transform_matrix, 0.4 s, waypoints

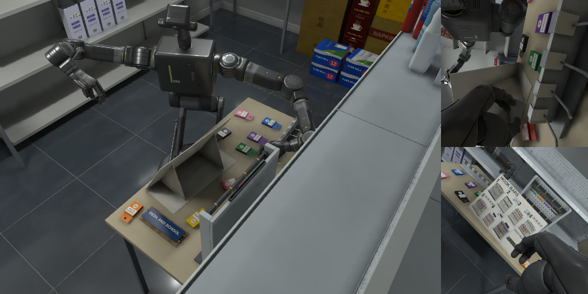R 408 -315 346, 2 8 -100, 27 96 8, 30, tips 15 37 124, 21 83 125, 0 83 126, -9 33 67, -19 34 61. L 435 456 96, 47 -50 -73, 61 78 -14, 24, tips 18 -53 119, 21 -95 126, 4 -90 126, -9 -33 67, -20 -34 60. Base. Camera 1526 402 1279, -69 -10 -71, -15 99 0
right matrix: -0.961 0.275 0.021 0.408 0.276 0.958 0.077 -0.315 0.001 0.080 -0.997 0.346; gripper: 0.030; thumb: 0.015 0.037 0.124; index: 0.021 0.083 0.125; middle: 0.000 0.083 0.126; ring: -0.009 0.033 0.067; little: -0.019 0.034 0.061
left matrix: -0.638 0.614 0.465 0.435 0.386 0.777 -0.497 0.456 -0.666 -0.137 -0.733 0.096; gripper: 0.024; thumb: 0.018 -0.053 0.119; index: 0.021 -0.095 0.126; middle: 0.004 -0.090 0.126; ring: -0.009 -0.033 0.067; little: -0.020 -0.034 0.060
base: 0.000 0.000 0.000

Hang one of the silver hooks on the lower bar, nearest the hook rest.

right matrix: -0.961 0.275 0.021 0.409 0.275 0.958 0.078 -0.315 0.001 0.080 -0.997 0.346; gripper: 0.029; thumb: 0.015 0.038 0.124; index: 0.022 0.083 0.125; ring: -0.009 0.032 0.068; little: -0.019 0.034 0.060
left matrix: -0.640 0.620 0.454 0.434 0.391 0.772 -0.502 0.456 -0.661 -0.144 -0.736 0.052; middle: 0.004 -0.089 0.126; ring: -0.009 -0.032 0.067; little: -0.019 -0.034 0.060
base: 0.000 0.000 -0.001
